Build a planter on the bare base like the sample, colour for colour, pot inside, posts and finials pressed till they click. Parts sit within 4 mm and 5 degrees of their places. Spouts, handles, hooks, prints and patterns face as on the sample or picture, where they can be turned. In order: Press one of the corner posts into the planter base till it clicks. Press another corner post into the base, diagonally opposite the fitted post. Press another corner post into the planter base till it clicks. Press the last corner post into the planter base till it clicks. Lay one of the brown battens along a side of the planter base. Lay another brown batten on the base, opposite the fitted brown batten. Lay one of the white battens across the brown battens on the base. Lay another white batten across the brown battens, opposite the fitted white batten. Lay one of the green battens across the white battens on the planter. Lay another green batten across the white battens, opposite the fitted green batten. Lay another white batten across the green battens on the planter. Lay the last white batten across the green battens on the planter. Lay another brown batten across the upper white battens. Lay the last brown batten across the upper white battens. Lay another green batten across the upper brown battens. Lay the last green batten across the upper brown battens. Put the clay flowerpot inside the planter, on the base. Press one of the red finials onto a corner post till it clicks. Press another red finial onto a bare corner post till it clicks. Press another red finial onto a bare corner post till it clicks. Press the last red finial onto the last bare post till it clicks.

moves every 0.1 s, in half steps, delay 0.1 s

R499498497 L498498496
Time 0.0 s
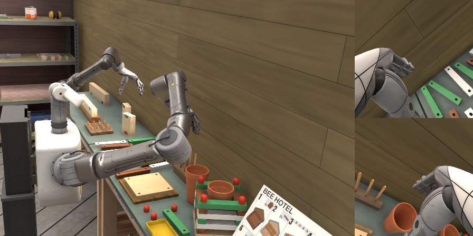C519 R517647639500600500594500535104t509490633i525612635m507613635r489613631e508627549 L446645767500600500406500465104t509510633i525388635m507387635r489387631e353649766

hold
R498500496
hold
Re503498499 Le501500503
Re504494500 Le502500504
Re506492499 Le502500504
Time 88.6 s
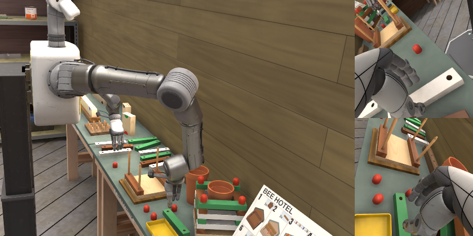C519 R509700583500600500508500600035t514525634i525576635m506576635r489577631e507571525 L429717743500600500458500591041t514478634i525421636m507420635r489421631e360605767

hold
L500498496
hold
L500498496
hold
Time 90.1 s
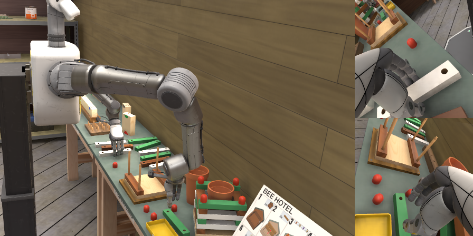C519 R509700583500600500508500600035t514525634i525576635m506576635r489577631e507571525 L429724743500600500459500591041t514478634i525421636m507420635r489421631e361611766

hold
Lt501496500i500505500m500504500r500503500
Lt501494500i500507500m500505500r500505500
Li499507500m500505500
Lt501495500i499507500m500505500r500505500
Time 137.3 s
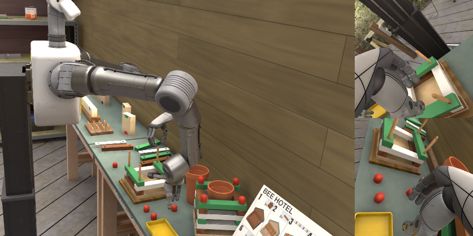C519 R509700582500600500508500600041t514522634i525579635m507579635r489580632e506572521 L487677677510599489581499558036t514475634i525423635m506424635r489423631e435611748

L428530595503462504500e395498568
L429530593503464504500e395492559
L429530593502464505500e395488552
L429530593503464504500e397484544
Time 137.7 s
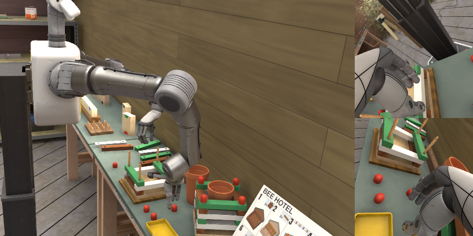C519 R509700582500600500508500600041t514522634i525579635m507579635r489580632e506572521 L473683696510599493563500578036t514476634i525423635m506424635r489423631e412610761

L429530594503462504500e398482538
L430528592503462504500e403474532
L430528592500464504500
L429530593500464504500
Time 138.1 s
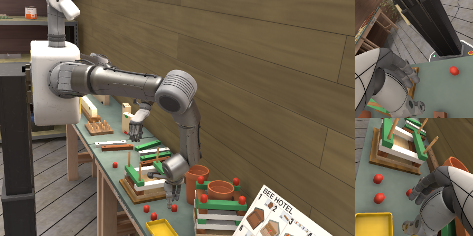C519 R509700582500600500508500600041t514522634i525579635m507579635r489580632e506572522 L459689716508600497540500592036t514476634i525423635m506424635r489423631e391604768

L429530593503462504500
L432528593503462504500
L430528592502464505500
L430530592500464504500
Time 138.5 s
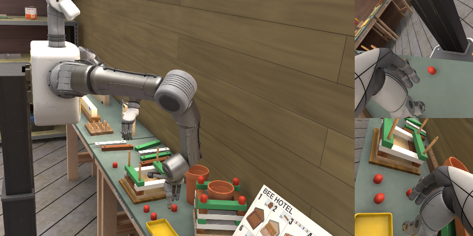C519 R509700582500600500508500600041t514522634i525579635m507579635r489580632e506572522 L445696735506600499514500599036t514476634i525423635m506424635r489423631e374599770

L432530593500464504500e450476500
L432528593501464503500e462480500
L432528593502464505500
L431530590502464505500
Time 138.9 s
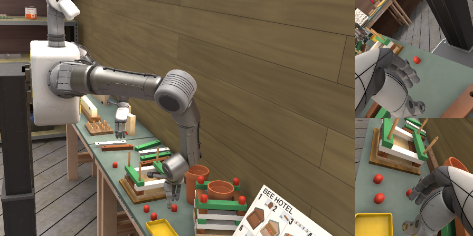C519 R509700582500600500508500600041t514522634i525579635m507579635r489580632e506572522 L431702755503600500489501599036t514476634i525423635m506424635r489423631e365594770

L437538582500466504500
L447548569501472503500
L466554541501482503500
L483550518502492501500
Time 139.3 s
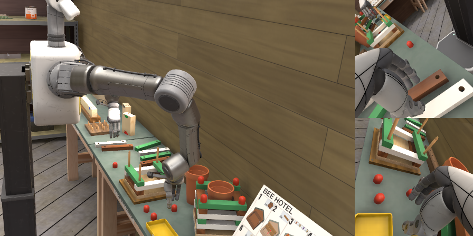C519 R508700582500600500508500600041t514522634i525579635m507579635r489580632e506572522 L419711771500600500467500594036t514476634i525423635m506424635r489423631e361599768

L496530503
hold
L499498497
hold
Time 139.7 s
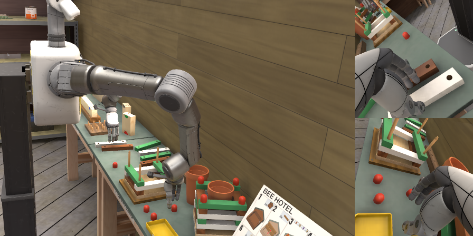C519 R509700582500600500508500600041t514522634i525579635m507579635r489580632e506572522 L418716772500600500465500594036t514476634i525423635m506424635r489423631e361603768

L499500497
L499514497
L499528497
L496526503
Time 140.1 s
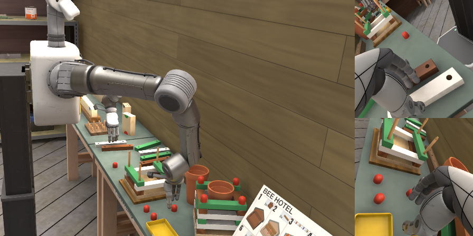C519 R508700582500600500508500600041t514522634i525579635m507579635r489580632e506572522 L418719772500600500465500594036t514476634i525423635m506424635r489423631e362605767

L494514506e514514499
L494512506
L496516503
L499512502
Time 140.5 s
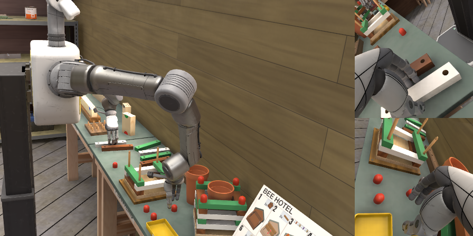C519 R509700582500600500508500600041t514522634i525579635m507579635r489580632e506572522 L417723773500600500465500594036t514476634i525423635m506423635r489423631e364608767

L499506502
hold
hold
Lt501497500i500502500m500501500r500502500
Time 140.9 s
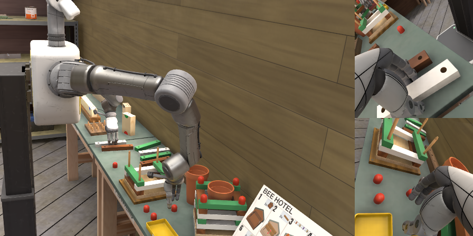C519 R509700582500600500508500600041t514522634i525579635m507579635r489580632e506572522 L417725774500600500465500594036t514476634i525423635m506423635r489423631e364609767

Lt501494500i500505500m500505500r500505500
Lt501494500
Lt501495500i500505500m500505500r500505500
Lt500495499i499502500m500500499r500505500
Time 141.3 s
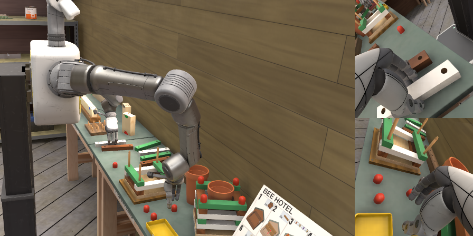C519 R509700582500600500508500600041t514522634i525579635m507579635r489580632e506572522 L417724774500600500465500594030t515472635i525427636m506427636r489427631e364609767

Lt501486496i499506498m500502499r500502500
Lt502478493i498510497m500504498r500503499
Lt502477493i499511497m500505499r500504499
Lt502478493i499513496m500507498
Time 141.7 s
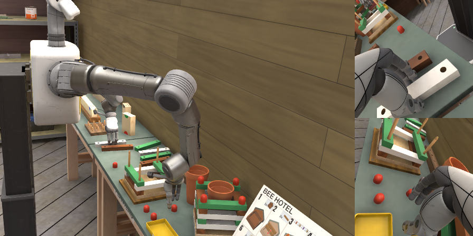C519 R509700582500600500508500600041t514522634i525579635m507579635r489580632e506572522 L417724774500600500465500594027t515470634i525427635m507427635r489428632e364609767

Lt502479493
Lt502479494
Lt502478494i499512497m500506498
Lt502478493
Lt502478493
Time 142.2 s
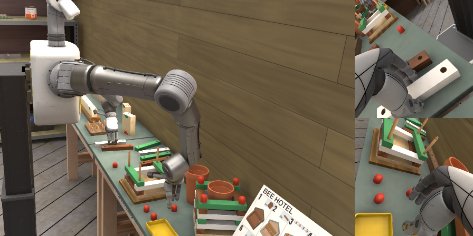C519 R509700582500600500508500600041t514522634i525579635m507579635r489580632e506572522 L417724774500600500465500594027t515471634i525428635m507428635r489428632e364609767

Lt502478493
L500498496t502478494
L501496494t502478494
Lt501478494
Lt502478493
L499498497t501478493
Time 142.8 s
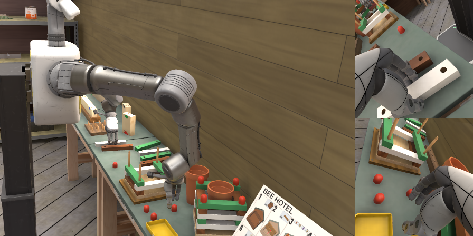C519 R509700582500600500508500600041t514522634i525579635m507579635r489580632e506572522 L417724773500600500465500594027t515471634i525428635m507428635r489428632e364609767

Lt501478493
L499490497t501478493r500505498
L501464494t501478493
L508444481t501478494
L526440448t501478494r500504499
L540448417500498500500t501478494r500503499
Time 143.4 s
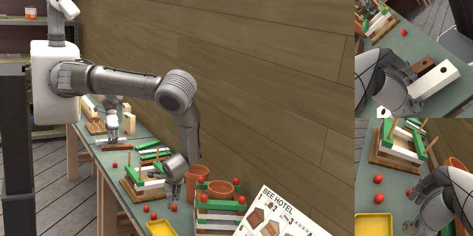C519 R509700582500600500508500600041t514522634i525579635m507579635r489580632e506572522 L419717771500600501465499594027t515471634i525428635m507428635r488428631e362601768

L549454401t501478493e507462508
L551456401498496499500t501478493e519472508
L552458399t501478493
L551458401498498499500t501478493
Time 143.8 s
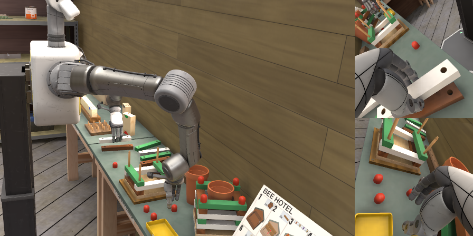C519 R509700582500600500508500600041t514522634i525579635m507579635r489580632e506572522 L429708751500600501463499593027t515471634i525428635m507428635r488428631e364594770

L550460400498498499500t501478493
L550458400t501478494
L550458400498496499500t501478494
L551458398t501478494
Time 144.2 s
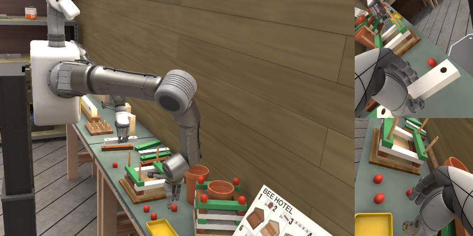C519 R509700582500600500508500600041t514522634i525579635m507579635r489580632e506572522 L440700731500600500462500593027t515471634i525428635m507428635r488428631e368594770

L551460398t501478493e543520500
L551460401501498498500t501478493e548526499
L551460402500496500500t501478493
L549460401498496499500t501478493
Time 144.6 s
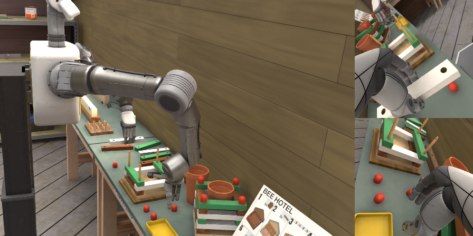C519 R509700582500600500508500600041t514522634i525579635m507579635r489580632e506572522 L451692711500600501461499592027t515470634i525428635m507428635r488428631e377599770

L549460401t501478493
L550460400499498497500t501478493
L551458401500496500500t501478493
L550458400t501478493m499505499
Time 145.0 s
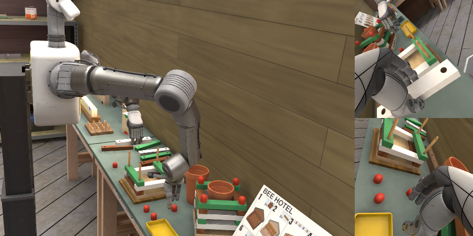C519 R509700582500600500508500600041t514522634i525579635m507579635r489580632e506572522 L461684691500600500459500591027t515470634i525428635m507428635r488428631e390610767

L551460402498498499500t501478493
L545466408499498497500t501478493
L533482431t501478493
L520498454t501479493
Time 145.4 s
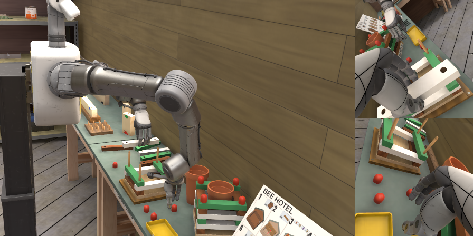C519 R509701582500600500508500600041t514522634i525579635m507579635r489580632e506572522 L472677672500600500457500590027t515470634i525427635m506427635r488428631e406619760

L509504480t501479493
Lt501479493
Lt501479494
Lt500479494
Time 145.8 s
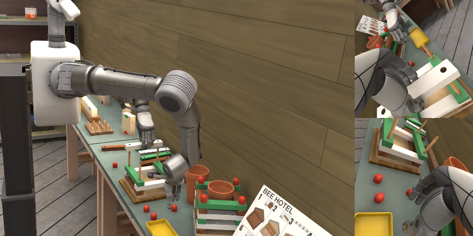C519 R509700582500600500508500600041t514522634i525579635m507579635r489580632e506572522 L474678668500600500457500590027t515470634i525427635m506427635r488428631e408622758

Lt500479494
Lt500479494
L496498503500498500500t500478494
L496500503t500478494
Lt500478494
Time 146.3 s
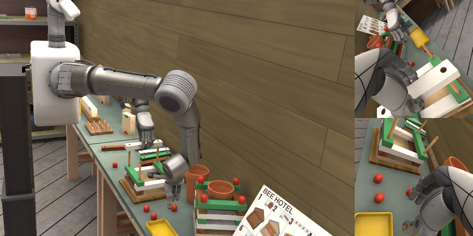C519 R509700582500600500508500600041t514522634i525579635m507579635r489580632e506572522 L474678668500600500456500590027t515470634i525427635m506427635r488428631e408622758

Lt500478493
Lt500479493
Lt500479493
L497502501500504500500t500479493
L498508504500506500500t500479494
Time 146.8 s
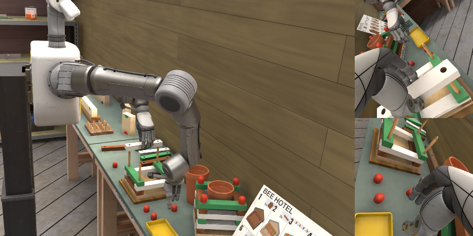C519 R509700582500600500508500600041t514522634i525579635m507579635r489580632e506572522 L474678668500600500457500590027t515470634i525427635m506427635r488428631e408622758

L498514504500506500500t500479494
L499516502t500479494
L497522501t500479494r501504499
L497528501t500479494
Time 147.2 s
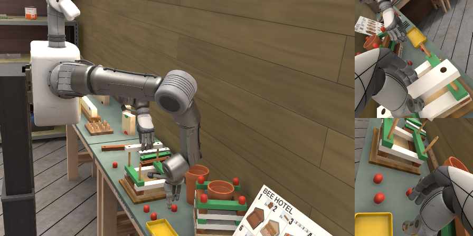C519 R509700582500600500508500600041t514522634i525579635m507579635r489580632e506572522 L474682669500600500460500592027t515471634i525428635m506427635r489428631e408622757

L497544501t500479494
L498562499t500479494
L497570501t500479494m500506498
L497566501t500479494
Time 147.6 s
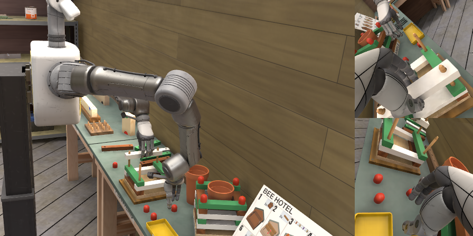C519 R509700582500600500508500600041t514522634i525579635m507579635r489580632e506572522 L474694669500600500460500592027t515471634i525428635m506427635r489428631e406629755

L497546501t500479494
L496526500t499481494i499510497m500505498
L498508499t500491498i499505499m500502499r500501500
Lt500501500i500499500m500499500r500499500
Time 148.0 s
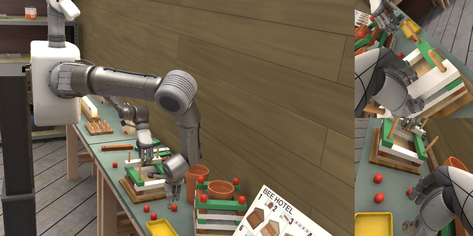C519 R509700582500600500508500600041t514522634i525579635m507579635r489580632e506572522 L474700669500600500460500591028t515471634i525427635m506427635r489428631e405632753

hold
L497498501i500499500m500499500r500499500
Lt500500499i500499500m500499500r500499500
Lt500501500i500498500m500498500r500498500
Lt499506500i500495500m500495500r500494500
hold
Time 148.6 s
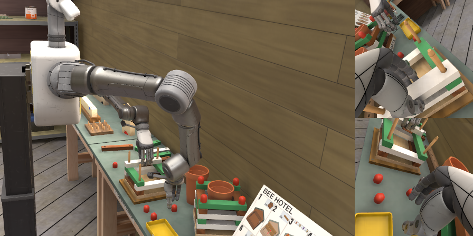C519 R509700582500600500508500600041t514522634i525579635m507579635r489580632e506572522 L474701669500600500460500591033t515473634i525424636m506425635r489425632e405632753

Lt499504500
Lt500501500
hold
hold
L497472501t500497500i500503500m500502500r499502500
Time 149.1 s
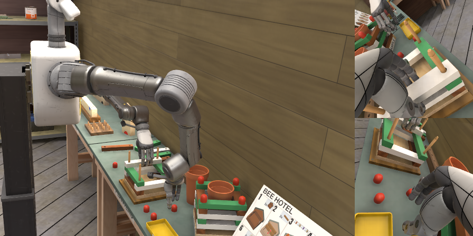C519 R509700582500600500508500600041t514522634i525579635m507579635r489580632e506572522 L474700669500600500460500592042t514478634i525421636m506421635r489420632e405632753

L495446504t500494499i499504499
L491436529t500498500i500502500m500501500
L484448559t500496500i500502500m500501500r500501500
L478480586t500501500i500500501
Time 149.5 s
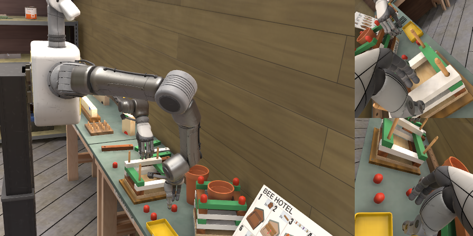C519 R509701582500600500508500600041t514522634i525579635m507579635r489580632e506572522 L472690674500600500460500591035t514474634i525424635m506422635r488422632e403623759

L475512600t500501500
L474532607i500499500
L477534606
L484534605
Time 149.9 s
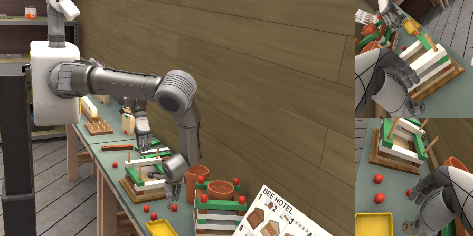C519 R509700582500600500508500600041t514522634i525579635m507579635r489580632e506572522 L468694695500600500460500592036t514475634i525423636m506423635r488423632e392612765

L493534605
L502534606
L512532604
L522532603502498501500
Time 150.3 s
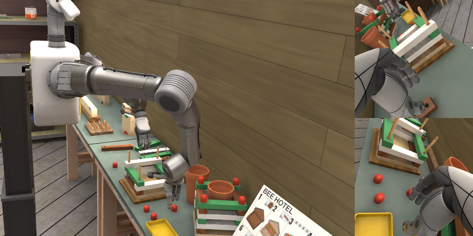C519 R509700582500600500508500600041t514522634i525579635m507579635r489580632e506572522 L468701717500600500460500591036t514475634i525423636m506423635r488423632e389608767

L530534600
L536534597
L542532595
L544530594
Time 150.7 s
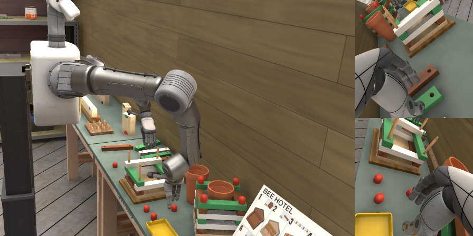C519 R509700582500600500508500600041t514522634i525579635m507579635r489580632e506572522 L476709738500600499459501591036t514475634i525423636m506423635r488423632e394613765

L543532589
L532532567
L520530543
L507518520
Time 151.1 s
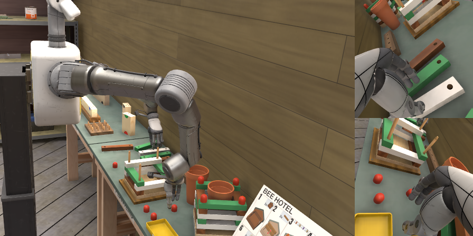C519 R509700582500600500508500600041t514522634i525579635m507579635r489580632e506572521 L483715752500600499459501591036t514475634i525423636m506423635r488423632e403620760

hold
hold
hold
L498500499
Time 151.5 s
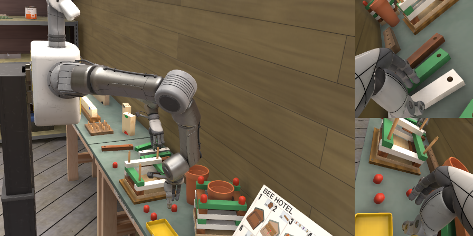C519 R508700582500600500508500600041t514522634i525579635m507579635r489580632e506572521 L483716753500600500459500591036t514475634i525423636m506423635r488423632e404620760

Le511498497
hold
L498496499
L496506498
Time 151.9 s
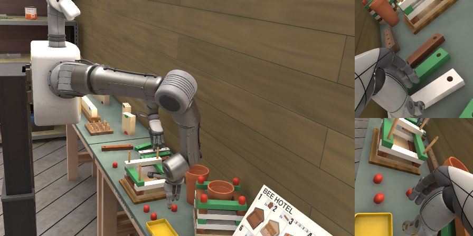C519 R509700582500600500508500600041t514522634i525579635m507579635r489580632e506572521 L483717753500600500459500591036t514475634i525423636m506423635r488423632e404620760

L496524498500498500500
L496530503
L493518508
L493510512
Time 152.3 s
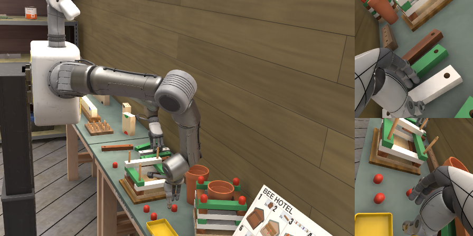C519 R509700582500600500508500600041t514522634i525579635m507579635r489580632e506572521 L482721754500600500458500591036t514475634i525423636m506423635r488423632e405623758

L493512508
L495516502
L497510501
L498504499
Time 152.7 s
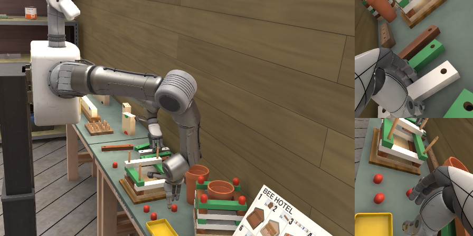C519 R509700582500600500508500600041t514522634i525579635m507579635r489580632e506572521 L482724755500600500458500591036t514475634i525423636m506423635r488423632e406625757

hold
hold
hold
Lt500497500i500504500m500503500r500504500
Lt501496500i500506500m500505500r500506500
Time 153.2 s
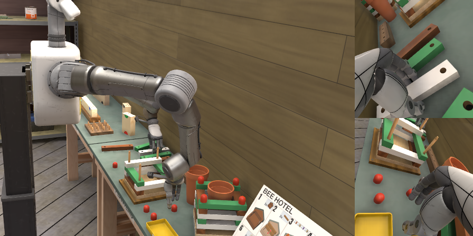C519 R509700582500600500508500600041t514522634i525579635m507579635r489580632e506572521 L482724755500600500458500591035t514475634i525424636m506424635r488424632e406625757

Lt501496500i500506500m500505500
Lt500499500i500506500m500505500r500506500
Lt500497499i500503499m500501499r500501500
Lt501488497i499506498m500502499r500502499
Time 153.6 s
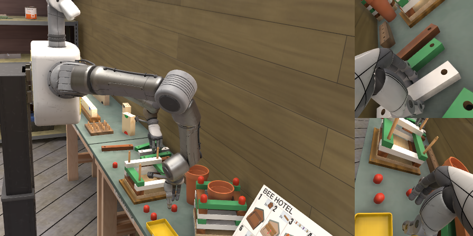C519 R509700582500600500508500600041t514522634i525579635m507579635r489580632e506572521 L482724755500600500458500591030t514474634i525429636m506429635r488429632e406625757

Lt502479495i499509497m500503499r500503499
Lt502477494i498511497m500505499
Lt502478494i499512496m500506498
Lt502479494
Lt502479494i499513496
